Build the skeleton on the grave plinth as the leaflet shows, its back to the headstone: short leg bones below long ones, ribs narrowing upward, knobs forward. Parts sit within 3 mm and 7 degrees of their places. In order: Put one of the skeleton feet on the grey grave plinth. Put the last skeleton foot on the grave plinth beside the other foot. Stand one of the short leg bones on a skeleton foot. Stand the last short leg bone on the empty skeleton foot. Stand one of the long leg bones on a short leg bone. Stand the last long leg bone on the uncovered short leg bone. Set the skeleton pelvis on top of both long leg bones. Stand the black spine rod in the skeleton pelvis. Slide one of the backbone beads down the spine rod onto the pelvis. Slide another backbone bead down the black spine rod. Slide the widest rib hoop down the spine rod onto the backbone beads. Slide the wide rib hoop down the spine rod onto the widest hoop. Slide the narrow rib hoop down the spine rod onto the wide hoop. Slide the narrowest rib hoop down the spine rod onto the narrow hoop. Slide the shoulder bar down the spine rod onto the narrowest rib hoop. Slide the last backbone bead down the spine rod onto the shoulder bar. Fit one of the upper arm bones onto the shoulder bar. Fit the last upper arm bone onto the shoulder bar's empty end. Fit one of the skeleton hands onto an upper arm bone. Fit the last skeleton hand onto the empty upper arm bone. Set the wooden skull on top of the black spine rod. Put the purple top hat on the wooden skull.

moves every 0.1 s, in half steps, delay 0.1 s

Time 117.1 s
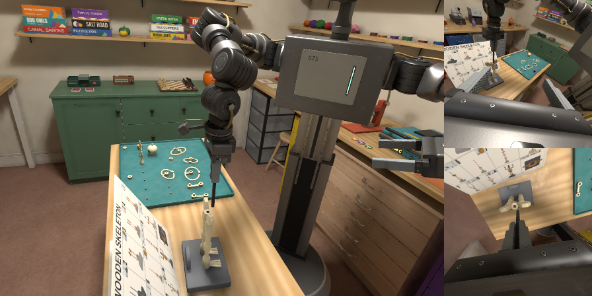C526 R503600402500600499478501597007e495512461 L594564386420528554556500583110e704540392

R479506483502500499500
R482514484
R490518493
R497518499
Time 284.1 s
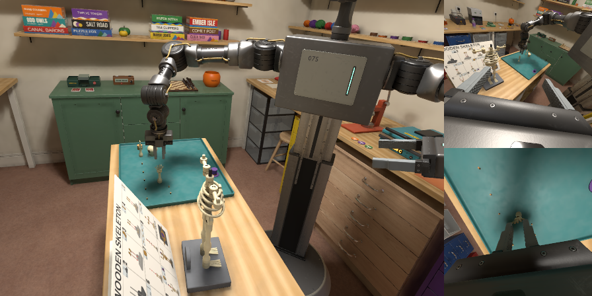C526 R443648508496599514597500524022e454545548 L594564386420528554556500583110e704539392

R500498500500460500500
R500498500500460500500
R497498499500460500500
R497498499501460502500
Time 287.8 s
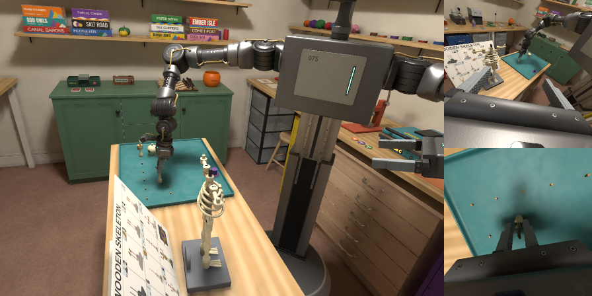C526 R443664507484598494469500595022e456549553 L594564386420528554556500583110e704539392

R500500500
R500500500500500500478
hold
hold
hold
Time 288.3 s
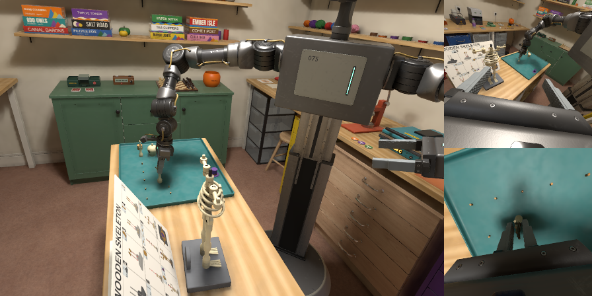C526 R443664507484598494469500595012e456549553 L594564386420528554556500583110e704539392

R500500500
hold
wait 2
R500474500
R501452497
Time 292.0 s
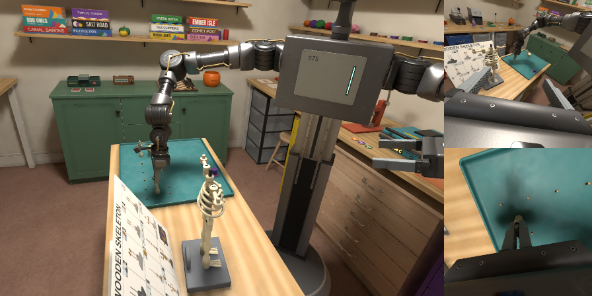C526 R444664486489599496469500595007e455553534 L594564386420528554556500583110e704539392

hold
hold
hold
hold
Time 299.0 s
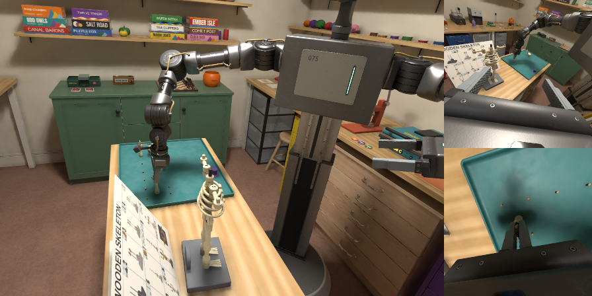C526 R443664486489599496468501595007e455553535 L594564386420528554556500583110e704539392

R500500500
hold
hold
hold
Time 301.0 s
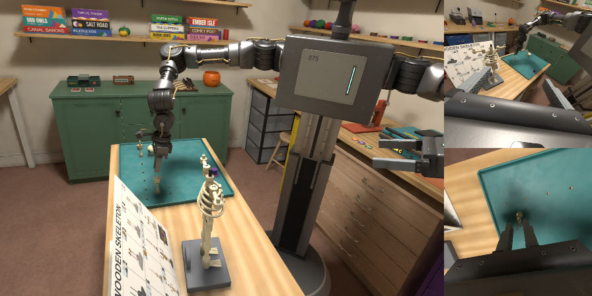C526 R444650486484599495468500595022e454547541 L594564386420527554556500583110e704539392

R500506500
R501502502
hold
hold
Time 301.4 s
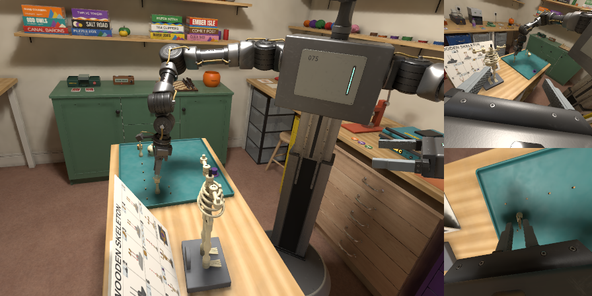C526 R444652486484599495468500595022e454548540 L594564386420528554556500583110e704539392

hold
R500518500500498500500
R499536503498496501500
R499548503498496501500
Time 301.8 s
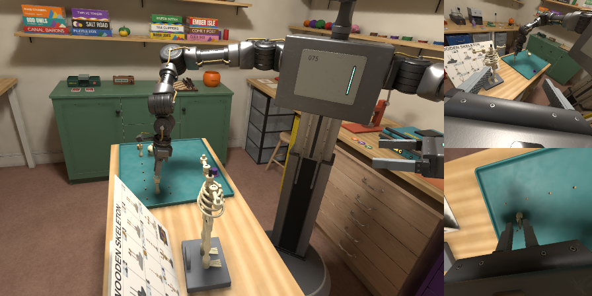C526 R445654487484599495468500595022e454548540 L594564386420528554556500583110e704539392

R501548502
R502538499
R500524500500500500500
R500510500
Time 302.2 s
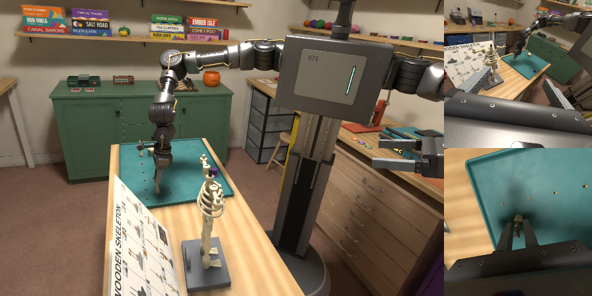C526 R444663487484598494466500594022e455553537 L594564386420528554556500583110e704539392

hold
hold
R500500500500500500478
hold
hold
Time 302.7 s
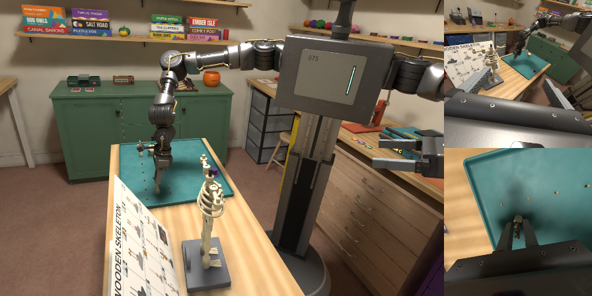C526 R444664487484598494466500594022e455554537 L594564386420528554556500583110e704539392

hold
hold
hold
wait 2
R500474500
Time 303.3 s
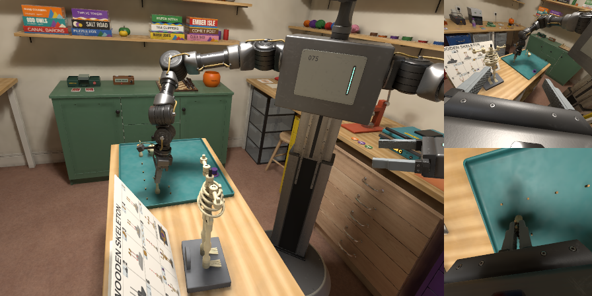C526 R444664487484598494466500594007e455554537 L594564386420528554556500583110e704539392

R503452501
R514450502e495468513
R531466506501500497500e497478508
R558478507502500495500
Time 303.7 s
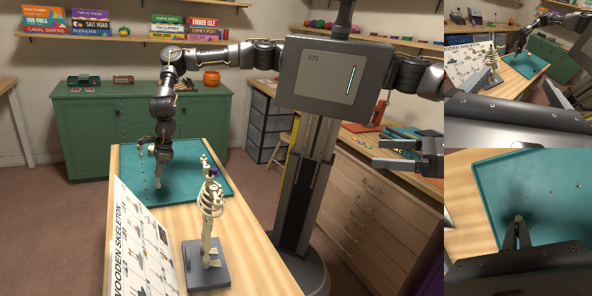C526 R446656487484598493466501594007e454550540 L594564386420528554556500583110e704539392

R580488512
R592492513502500495500
R592498513502500495500
R579508510502500495500
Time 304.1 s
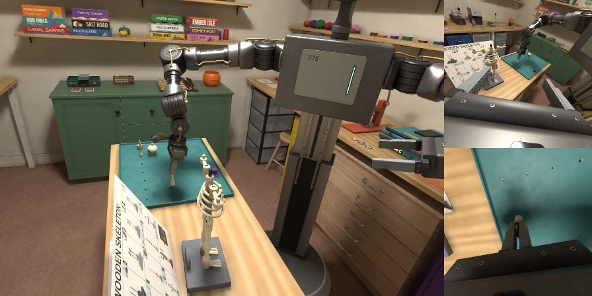C526 R463653489487599495466501594007e454549540 L594564386420528554556500583110e704539392

R561518508502500495500
R536524506
R514522502
R503514501
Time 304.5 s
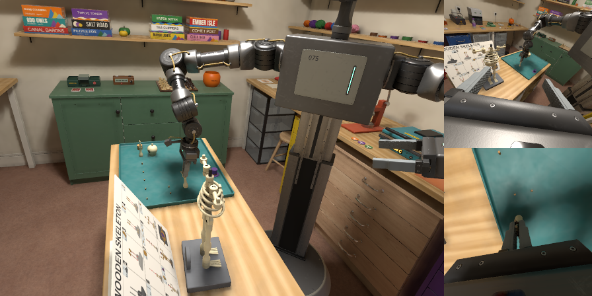C526 R473657491489599496466500594007e455552537 L594564386420528554556500583110e704539392

R502508499
hold
hold
hold
R501510502
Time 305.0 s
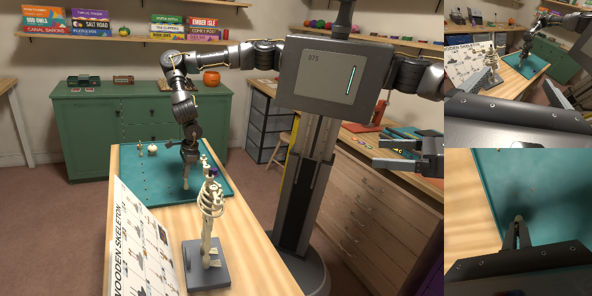C526 R474659491490599496466501594007e455553537 L594564386420528554556500583110e704539392

R501520502
R501520502
R501514502
hold
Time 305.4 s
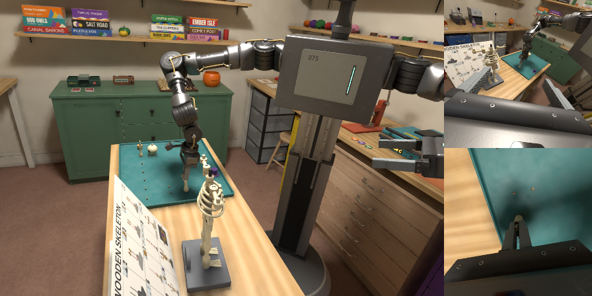C526 R474662491490599496466500594007e455555536 L594564386420528554556500583110e704539392

R500502500
hold
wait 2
R500502500
R500506500
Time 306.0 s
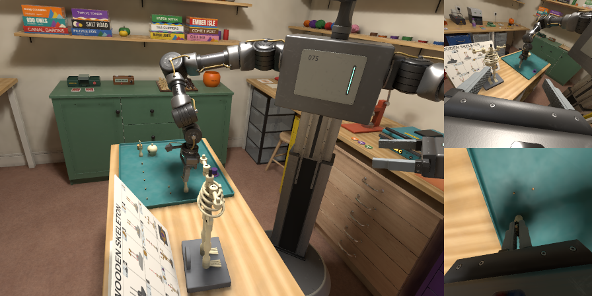C526 R474663491490599496466501594007e455555536 L594564386420528554556500583110e704539392

R501508502
R501508502
R500500500
hold
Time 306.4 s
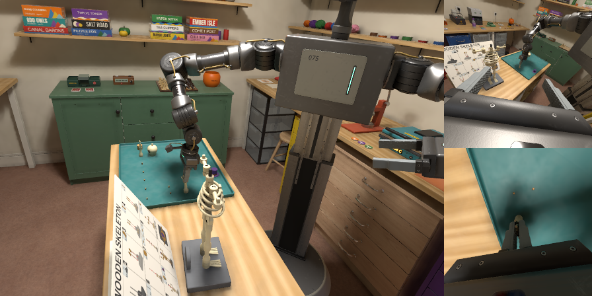C526 R474663491489599495467501594007e455556536 L594564386420527554556500583110e704539392

hold
hold
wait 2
R501500502500500500510
R501500502502500499508
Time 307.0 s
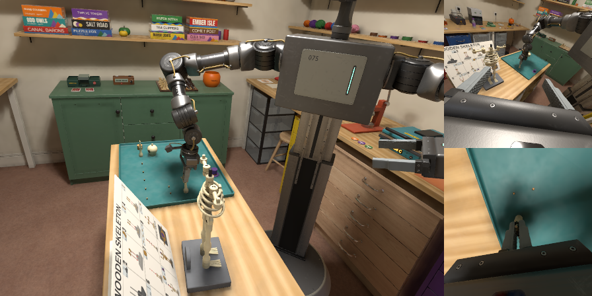C526 R474663491489599496466501594007e455556536 L594564386420528554556500583110e704539392

hold
hold
R500498500500500500507
R500484500
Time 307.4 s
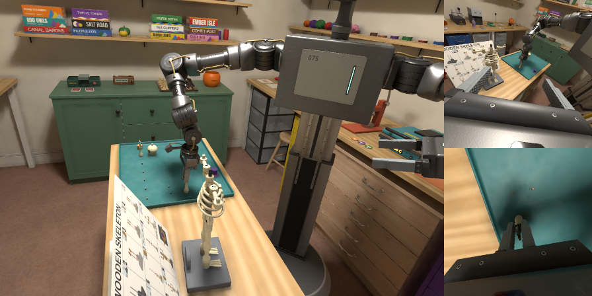C526 R474663491490599496466500594015e455556535 L594564386420528554556500583110e704539392

R500464500
R500440500499500503500
R502428499
R503446501499500507500
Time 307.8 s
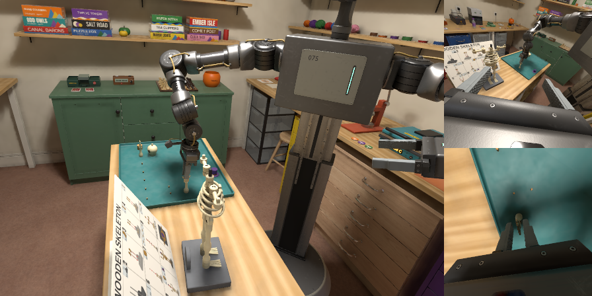C526 R474657491489599496466500594022e455552537 L594564386420528554556500583110e704539392

R505476502498500510500
R505502502497500508500
R502514499
R500514500
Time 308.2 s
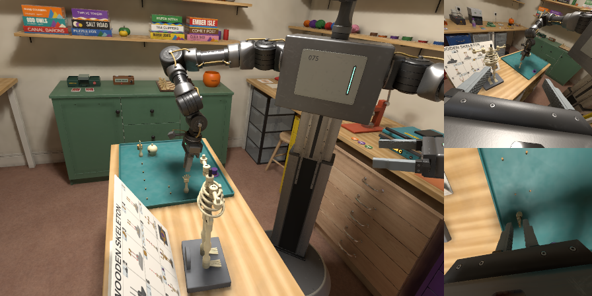C526 R475650491484599494466500594022e454550538 L594564386420527554556500583110e704539392

R498510501
hold
hold
hold
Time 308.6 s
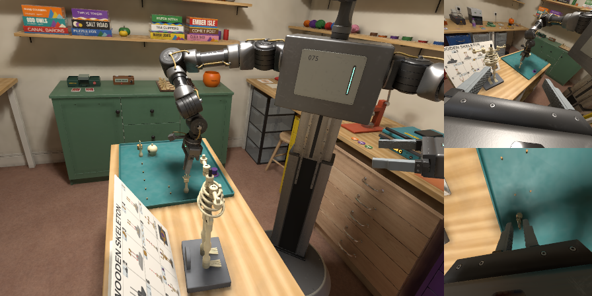C526 R474652491484598494466500594022e454551538 L594564386420528554556500583110e704539392

R501518502
R501536502500498500500
R501548502
R500548500
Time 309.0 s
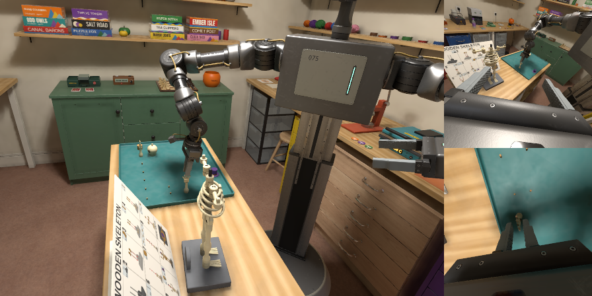C526 R475656492484599494466500594022e455553538 L594564386420528554556500583110e704539392

R501538502
R501524502
hold
hold
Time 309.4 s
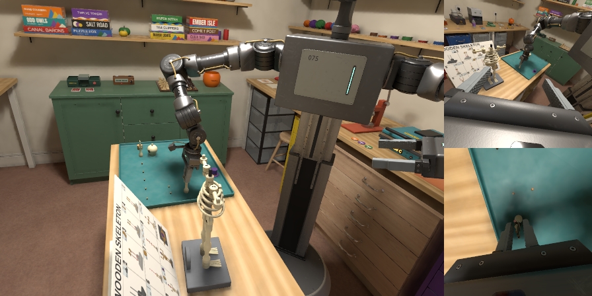C526 R475664492484599494466500594022e456557536 L594564386420528554556500583110e704539392

hold
R499500498500500500478
hold
hold
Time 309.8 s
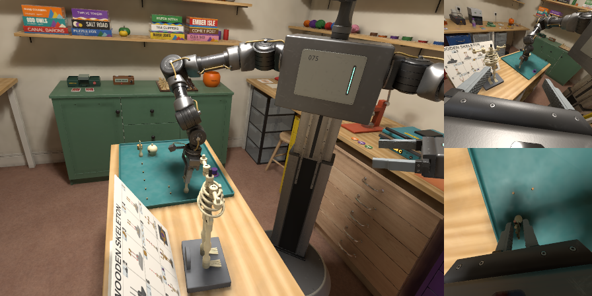C526 R475664492484599494466500594015e456557536 L594564386420528554556500583110e704539392

hold
hold
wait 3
R500474500e496480500
R500452500
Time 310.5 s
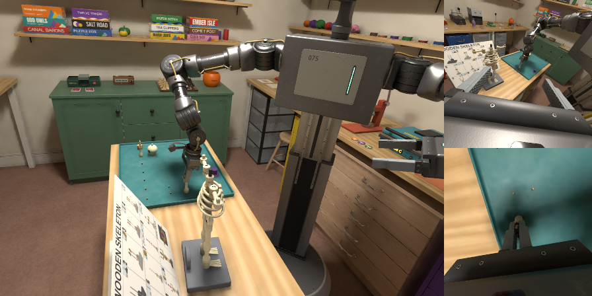C526 R475664491484599494466500594007e456558536 L594564386420528554556500583110e704539392

R500448500501500497500
R498462501502500495500
R497488499503500492500
R498512496503500492500
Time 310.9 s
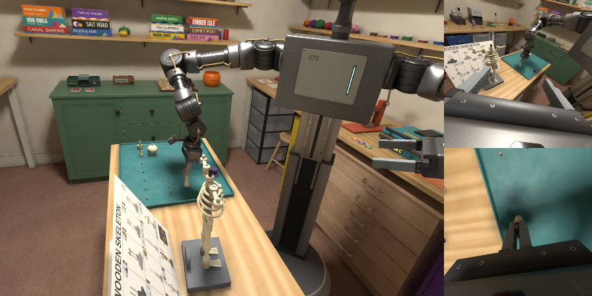C526 R474655491485599494466500594007e455552538 L594564386420527554556500583110e704539392

R499520498
R500516500
R500510500
R500506500
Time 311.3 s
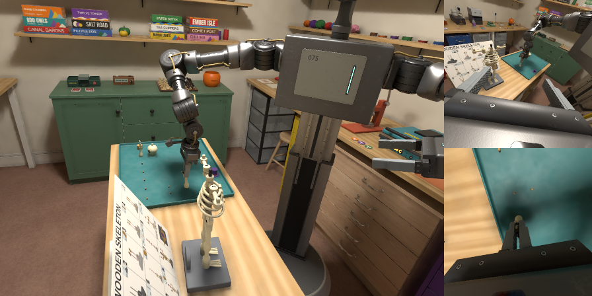C526 R474658491489599496466500594007e455553537 L594564386420528554556499583110e704539392

hold
R501502502
hold
hold
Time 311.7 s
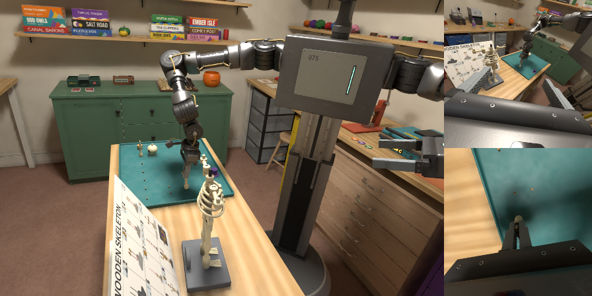C526 R474659491489599496466500594007e455553537 L594564386420528554556500583110e704539392

hold
R499510498502500499500
R497520499
R497520499
R498514501
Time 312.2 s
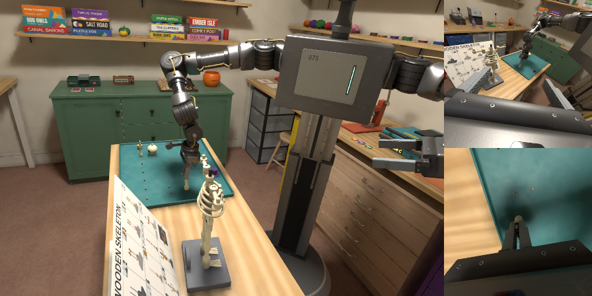C526 R474661491489599496465500594007e455555536 L594564386420528554556500583110e704539392

hold
hold
R500500500
hold
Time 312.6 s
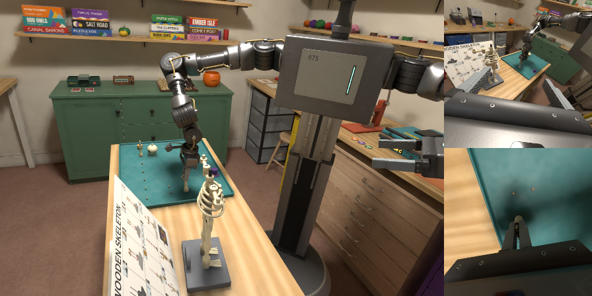C526 R474663491489599496466500594007e455555536 L594564386420528554556500583110e704539392

hold
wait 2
R500502500
R500506500
R500508500
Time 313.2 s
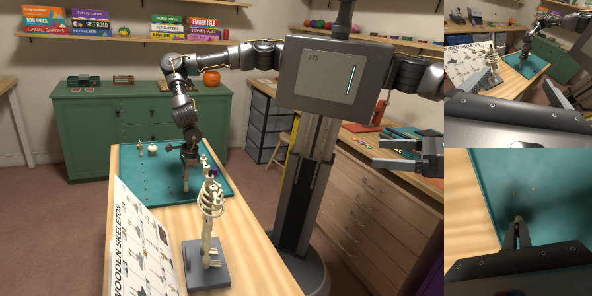C526 R474663491489599496466500594007e455556536 L594564386420528554556500583110e704539392

R500508500
R500506500
R500500500
hold
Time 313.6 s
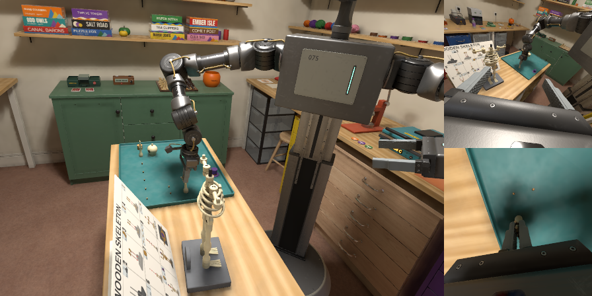C526 R474664491489599496465500594007e456556535 L594564386420528554556500583110e704539392

R500500500
hold
hold
hold
R500500500500500500510
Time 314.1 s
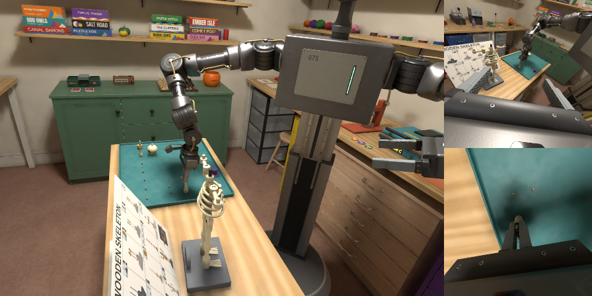C526 R474664491489599496466500594007e456556535 L594564386420528554556500583110e704539392

R500500500500500500508
hold
hold
R500498500500500500507
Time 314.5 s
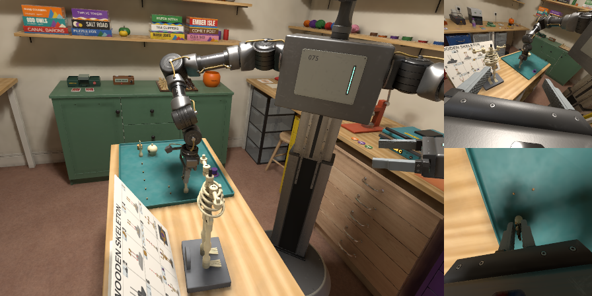C526 R473664491489599496466500594015e456556535 L594564386420528554556500583110e704539392

R500486500
R500468500
R500446500
R501428502499500503500
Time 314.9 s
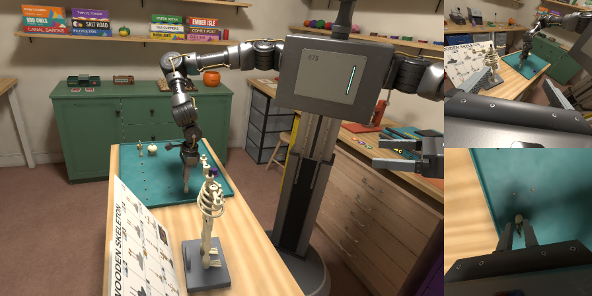C526 R473660491489599496465500594022e455555536 L594564386420528554556500583110e704539392

R503438503498500505500
R508466503498500510500
R507496501497500508500
R502512499
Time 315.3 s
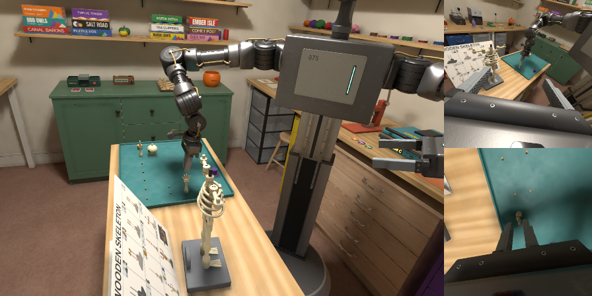C526 R475649491485599495465500594022e454550539 L594564386420527554556500583110e704539392

R498514501
R501510502
R501506502
hold
